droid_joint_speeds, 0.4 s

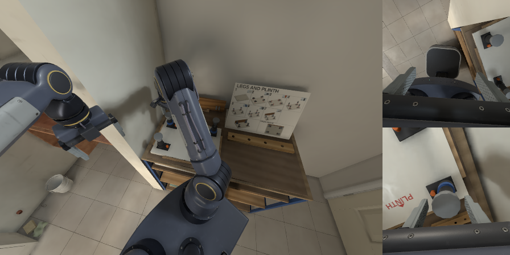R joints -10 40 -41 83 8 57 54, 515 -364 134, 0 1 -100, 98 17 0, 67. L joints -44 25 0 80 -14 89 47, 377 -15 366, 0 0 -100, 0 -100 0, 110. Torso joints 580. Base. Head -46 52. Camera 25 -55 727, 42 -45 -79, -73 -69 0

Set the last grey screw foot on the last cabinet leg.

[-0.01, -0.15, -0.01, 0.00, -0.09, 0.11, -0.15, 0.40, 0.00, 0.00, 0.00, 0.00, 0.00, 0.00, 0.00, 0.00, 0.000, 0.000, 0.000, 0.000, 0.00, 0.00]
